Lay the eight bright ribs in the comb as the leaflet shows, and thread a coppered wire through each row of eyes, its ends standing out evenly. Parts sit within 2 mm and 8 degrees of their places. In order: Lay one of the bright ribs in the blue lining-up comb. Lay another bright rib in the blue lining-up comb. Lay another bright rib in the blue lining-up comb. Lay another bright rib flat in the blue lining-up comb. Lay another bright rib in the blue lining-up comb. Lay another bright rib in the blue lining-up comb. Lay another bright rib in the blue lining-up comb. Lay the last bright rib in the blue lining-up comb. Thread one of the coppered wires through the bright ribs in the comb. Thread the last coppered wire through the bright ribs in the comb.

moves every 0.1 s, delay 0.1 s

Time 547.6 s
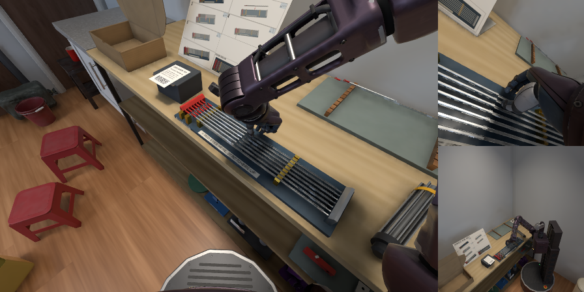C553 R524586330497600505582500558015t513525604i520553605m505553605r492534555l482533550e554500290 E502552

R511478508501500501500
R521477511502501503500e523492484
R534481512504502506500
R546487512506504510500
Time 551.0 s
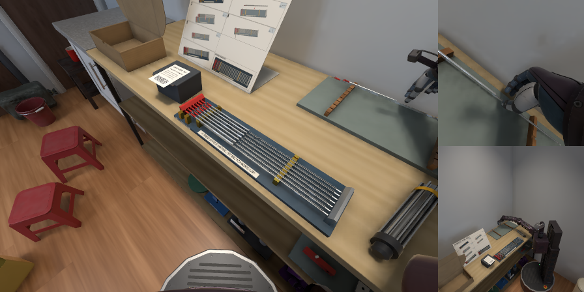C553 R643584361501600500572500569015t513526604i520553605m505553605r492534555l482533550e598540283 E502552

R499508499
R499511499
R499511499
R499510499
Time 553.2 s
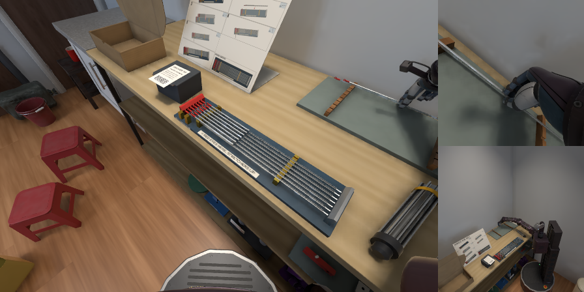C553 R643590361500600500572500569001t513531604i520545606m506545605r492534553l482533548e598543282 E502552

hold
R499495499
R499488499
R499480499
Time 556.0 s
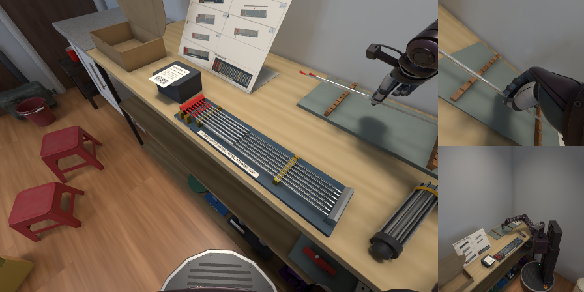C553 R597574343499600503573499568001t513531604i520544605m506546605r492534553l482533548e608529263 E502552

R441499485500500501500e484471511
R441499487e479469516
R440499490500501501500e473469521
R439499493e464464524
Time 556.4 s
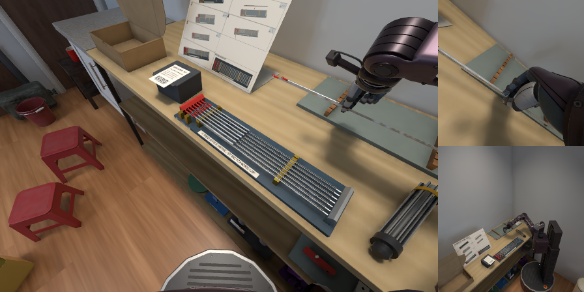C553 R574574337498600504573499568001t513531604i520544605m506546605r492534553l482533548e599517269 E502552

R439500496501500502500e454460524
R439499498e449463524
R440499500e450473524
R442501500500500501500e447478522
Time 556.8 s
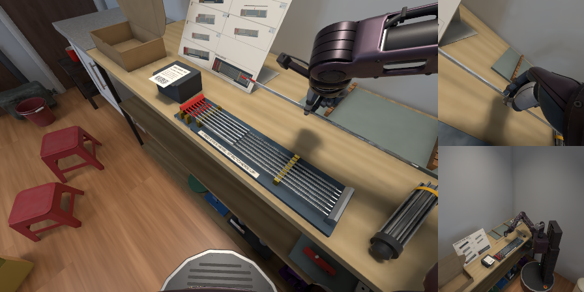C553 R550574336497600505574499568001t513531604i520544605m506546605r492534553l482533548e580503279 E502552

R449507498e453486519
R458513494501500501500e462494517
R469519491
R478521491
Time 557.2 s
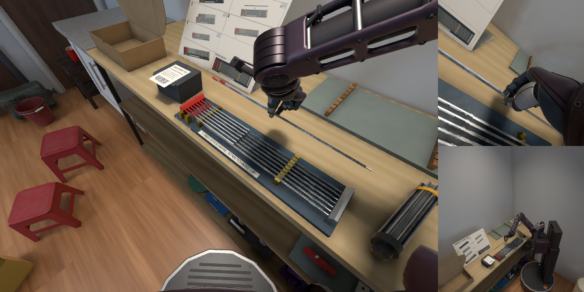C553 R531577334496600506574499568001t513531604i520544605m506546605r492534553l482533548e564500286 E502552

R486518492
R491514494
R496507496
hold
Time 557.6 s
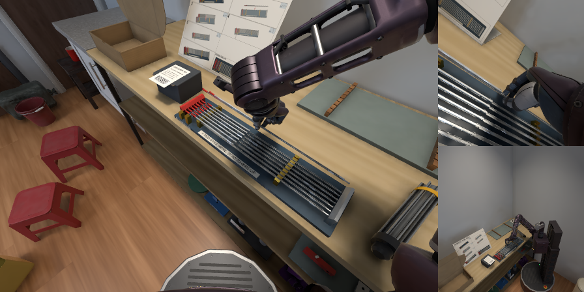C553 R526584332496600506574499568001t513531604i520544605m506546605r492534553l482533548e560502290 E502552

hold
hold
R499500500
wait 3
R499504500498502496500e488499503
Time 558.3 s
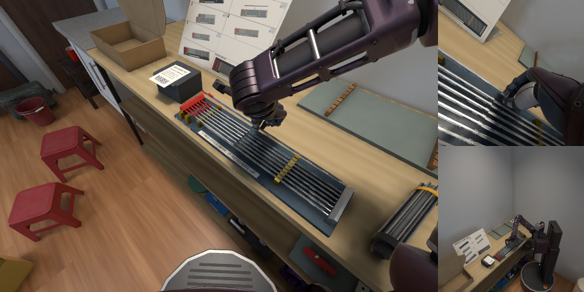C553 R526585332495600506574499568001t513531604i520544605m506546605r492534553l482533548e560502290 E502552

R498508500497502494500e479499506
R497509500497502494500
R498508500498501497500
hold
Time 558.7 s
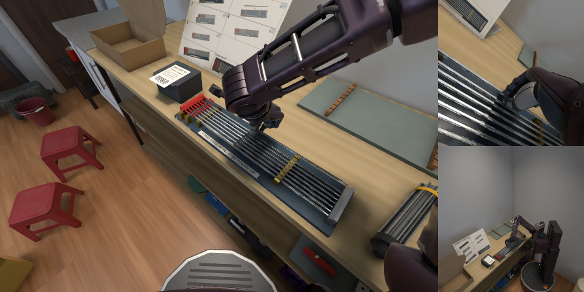C553 R525588332502600502575497566001t513531604i520544605m506546605r492534553l482533548e554502292 E502552

R500502499
hold
hold
hold
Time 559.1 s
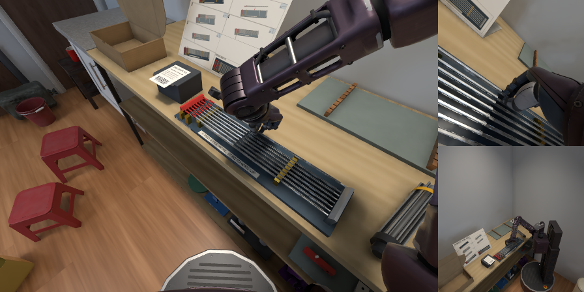C553 R525588332502600502575497566001t513531604i520544606m506546605r492534553l482533548e554503292 E502552

Rt500501500i500499500
Rt501500500i500499500m500499500
Rt500498500i500502500m500502500
Rt500495500i500504500m500505500
Rt500495500i500505500
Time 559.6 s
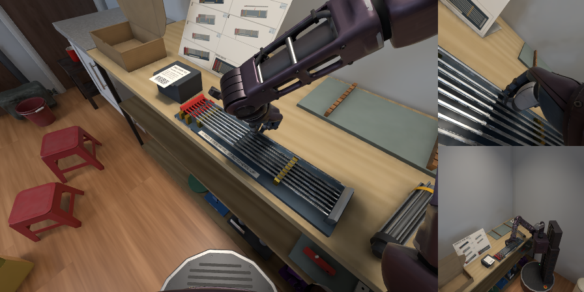C553 R526588332502600502575497566003t513531604i520546606m506547605r492534553l482533548e554503292 E502552

Ri500504500m500504500
Rt500495501
Rt500494501
hold
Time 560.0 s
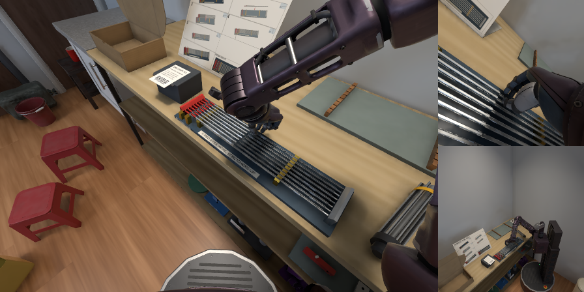C553 R526588332502600502575497566009t514529603i520550606m506551605r492534553l482533548e554503292 E502552

Rt499494501
R499497500
R499491500t500500501i500503500m500501500r500500501l500500501
R499484499t500503501
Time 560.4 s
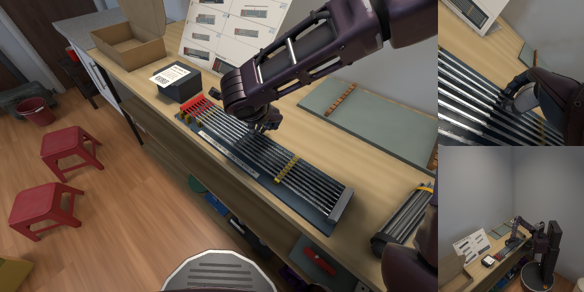C553 R526588332502600502575497566015t513523604i520550606m506551605r492534553l482533548e554502292 E502552

R499479499t500503500r500500502e500487488
R500475496500500502500l500500501e504483482
R502470491501500505500r500500502l500500501e515482477
R505469484502500510500l500500501e530485472
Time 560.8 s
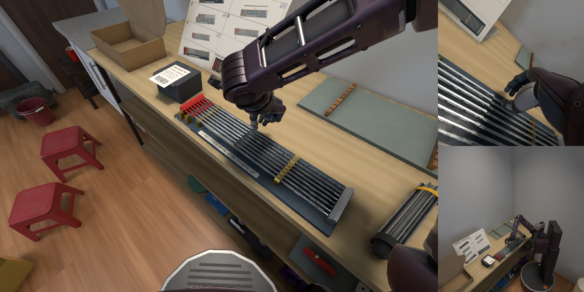C553 R526579331500600502575498566014t513526604i520553606m506552605r492534554l482533549e557496285 E502552

R507469478503500514500l500500501e540489467
R508471474503500517500e547494464
R508472473503500518500e548499462
R507474475502500517500
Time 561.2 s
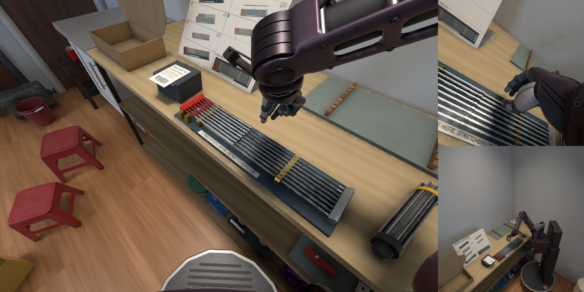C553 R528567322480598507574510566014t513526604i520553606m506552605r492534556l482533550e575493271 E502552

R506476477502500515500
R505480482502500513500e536514475
R504486487501500509500
R502492492500500505500
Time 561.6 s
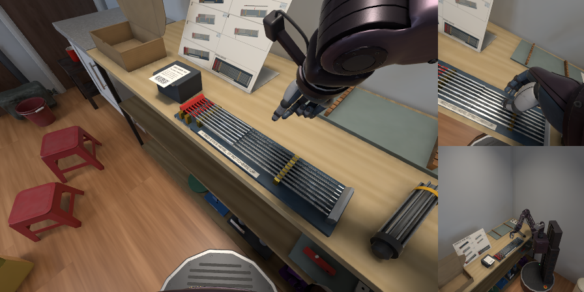C553 R530558314461592510571523567014t513526604i520553606m506552605r492534556l482533550e588497261 E502552

R500496497500500502500
hold
hold
hold
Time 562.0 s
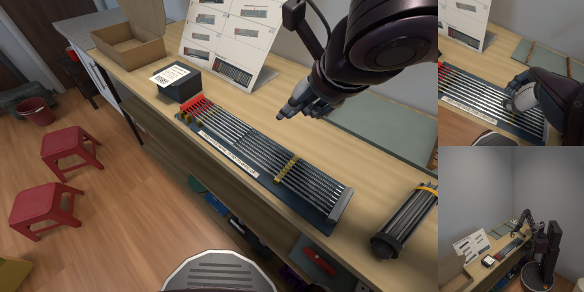C553 R530556313458590510570525567014t513526604i520553606m506552605r492534556l482533550e590498259 E502552

hold
hold
hold
R499501500
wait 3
Rt500499500i500501500
Rt499491502i499510502m499494495
Rt499478502i497523502m498484480
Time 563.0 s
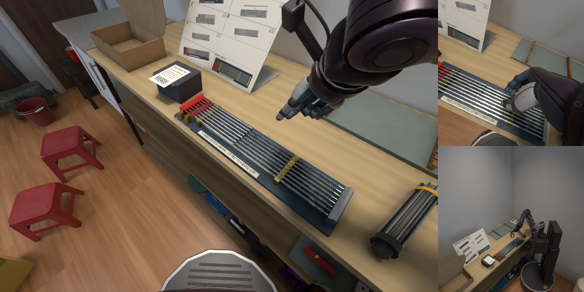C553 R530557313458590510570525567014t513526604i520554606m506552605r492534556l482533550e590498259 E502552

Rt499469500i494531499m499483465
Rt500471497i494526496m500491465
Ri497515496m501499479
Ri498506498m501500492
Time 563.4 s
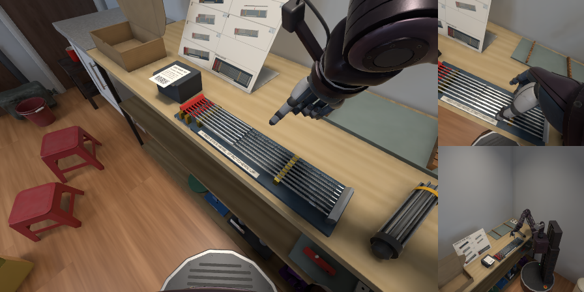C553 R530557313458590510570525567053t512495605i515585605m505535568r492534556l482533550e590498259 E502552

Rm500501496
hold
Ri499500500m500501498 B499499504
B494496515
